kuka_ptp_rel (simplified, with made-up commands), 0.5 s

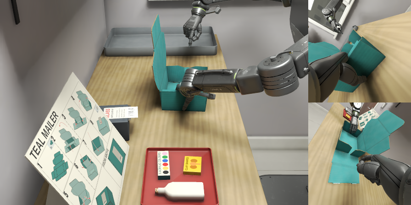R joints 66 74 -68 106 101 -58 -30, 488 -287 125, 0 0 -100, 56 83 0, 0, tips 27 67 79, 24 92 101, 4 34 55, -8 31 53, -19 31 48. L joints 74 47 -95 87 125 -39 -84, 537 118 24, 24 -19 -95, 8 98 -18, 15, tips 13 -26 105, 18 -53 106, 3 -53 105, -11 -53 102, -23 -54 92. Torso joints 681. Camera 569 1424 719, 5 -88 -46, -100 -5 -3

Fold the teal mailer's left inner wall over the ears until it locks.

R: PTP_REL {A1 -0.01, A2 0.14, A3 0.02, A4 0.21, A5 -0.01, A6 0.06, A7 0.06}
R: SET_thumb({thumb_x 0.0, thumb_y -1.4, thumb_z 0.8})
R: SET_little({little_x -0.6, little_y 1.3, little_z -2.1})
L: PTP_REL {A1 -4.62, A2 1.26, A3 5.00, A4 -0.97, A5 5.25, A6 -0.54, A7 -6.44}
L: GRIP(14.7)
L: SET_little({little_x 0.0, little_y -0.6, little_z -1.0})
